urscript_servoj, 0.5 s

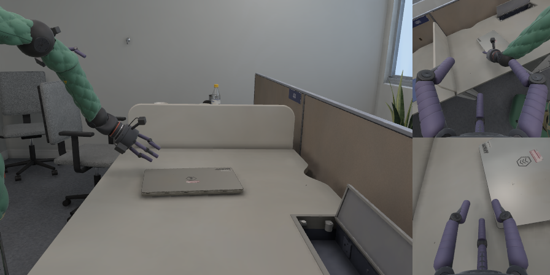R joints 2 12 83 52 59 -46 123, 634 -259 72, 66 -47 -59, -49 -86 13, 48. L joints -3 -5 23 116 73 34 73, 492 23 382, 44 -77 -46, -78 -58 22, 102. Torso joints 198. Camera -143 -1269 445, 70 67 -24, 69 -72 1
servoj([0.0336, 0.2172, 1.4555, 0.9027, 1.0294, -0.8000, 2.1470]) # right
rq_move(135) # right
servoj([-0.0564, -0.0938, 0.4096, 2.0253, 1.2695, 0.6017, 1.2743]) # left
rq_move(0) # left
set_torso([0.198])

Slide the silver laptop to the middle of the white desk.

servoj([0.0928, 0.2382, 1.4974, 0.8885, 0.9214, -0.8089, 2.2228]) # right
servoj([-0.0562, -0.0946, 0.4102, 2.0259, 1.2704, 0.6015, 1.2732]) # left
